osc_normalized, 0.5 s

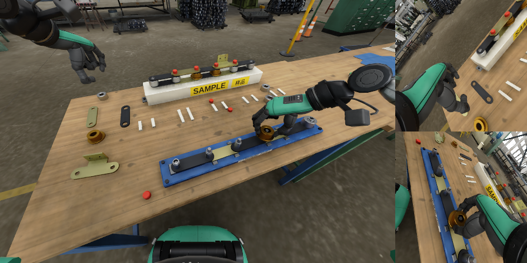R 432 -221 67, 0 1 -100, 42 91 1, 34, tips 15 21 124, 24 70 125, 6 71 125, -10 43 56, -22 42 51. L 549 304 184, 1 1 -100, -100 0 -1, 29, tips 16 -16 107, 16 -77 107, 6 -43 74, -10 -40 66, -21 -39 60. Base. Head 0 40. Camera 162 0 390, 64 0 -77, 0 -100 0

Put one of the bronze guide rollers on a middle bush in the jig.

[0.006, 0.000, -0.135, 0.000, 0.000, 0.000, 0.59, 0.001, -0.050, 0.008, 0.002, 0.024, 0.003, 0.000, 0.017, 0.008, 0.000, 0.000, 0.000, 0.000, 0.000, 0.000, 0.000, 0.000, 0.000, 0.000, 0.000, 0.000, 0.39, 0.000, 0.000, 0.000, 0.000, 0.000, 0.000, 0.000, 0.000, 0.000, 0.000, 0.000, 0.000, 0.000, 0.000, 0.000, 0.000, 0.000, 0.000, 0.000, 0.000]
